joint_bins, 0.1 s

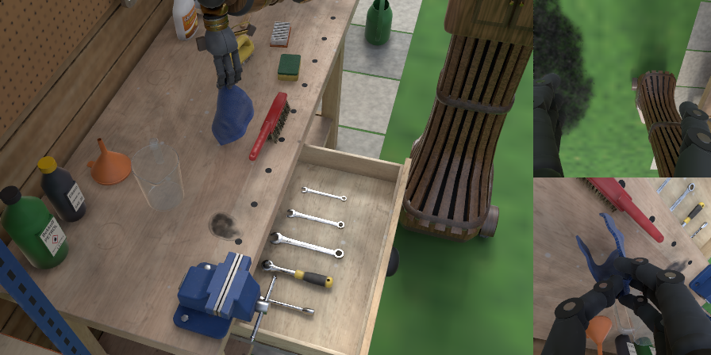R joints 39 63 68 64 -108 -63, 527 -662 386, 21 15 -97, 67 69 25, 2, tips 0 -7 145, 23 1 145, 0 14 148, -23 1 145. L joints -10 141 120 -47 58 -68, 436 370 454, 0 0 -100, 0 -100 0, 126, tips 0 76 145, 23 -74 147, 0 -74 147, -23 -74 147. Torso joints 791. Camera 1517 -176 1350, -58 -23 -78, -32 95 -5

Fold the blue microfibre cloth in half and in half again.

129 128 128 127 128 128 0 128 128 128 128 128 128 128 128 128 128 128 128 128 128 128 128 128 128 255 128 128 128 128 128 128 128 128 128 128 128 128 128
